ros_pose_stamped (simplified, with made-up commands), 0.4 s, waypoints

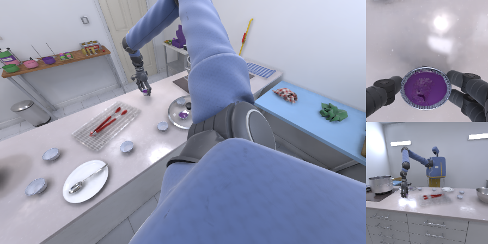R 768 -694 78, 0 -1 -100, 96 -28 1, 64, tips 0 -46 177, 15 38 178, -15 43 178. Base. Head -62 48. Camera 94 -79 663, 31 -59 -75, -88 -47 0
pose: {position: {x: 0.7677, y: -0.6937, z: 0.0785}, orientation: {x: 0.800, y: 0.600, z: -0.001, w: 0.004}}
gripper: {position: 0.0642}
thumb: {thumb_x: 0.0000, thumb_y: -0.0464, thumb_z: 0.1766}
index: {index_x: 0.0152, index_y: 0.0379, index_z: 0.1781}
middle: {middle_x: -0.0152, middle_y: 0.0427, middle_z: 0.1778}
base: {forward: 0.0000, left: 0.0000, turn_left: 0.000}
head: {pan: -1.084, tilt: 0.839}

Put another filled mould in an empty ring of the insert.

pose: {position: {x: 0.7680, y: -0.6939, z: 0.1672}, orientation: {x: 0.800, y: 0.600, z: -0.003, w: 0.003}}
gripper: {position: 0.0486}
thumb: {thumb_x: 0.0000, thumb_y: -0.0389, thumb_z: 0.1760}
index: {index_x: 0.0152, index_y: 0.0309, index_z: 0.1771}
middle: {middle_x: -0.0152, middle_y: 0.0356, middle_z: 0.1769}
head: {pan: -1.082, tilt: 0.839}
